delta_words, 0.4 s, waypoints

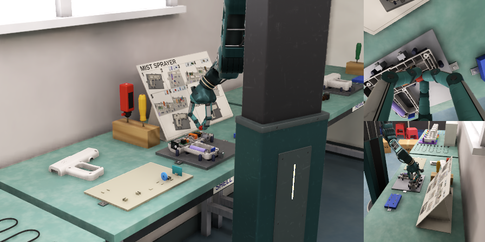R 82 596 1825, 0 100 -1, 99 0 -13, 7, tips 0 -15 152, 4 2 147, -14 8 152. Base. Camera 674, 0 30 95, 100 0 0

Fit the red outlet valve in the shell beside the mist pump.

R right 4 down 16 away 9 tipaway 1 cw 1 close 7t500509496i499499499m510495494 B500500500
